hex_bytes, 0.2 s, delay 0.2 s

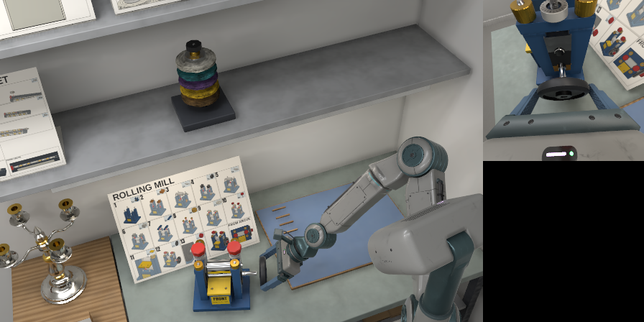R -17 1340 956, -71 70 0, 0 0 100, 99. Base. Camera 1417, -4 68 73, 100 6 0

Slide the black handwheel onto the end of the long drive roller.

818802825800800800311800800800
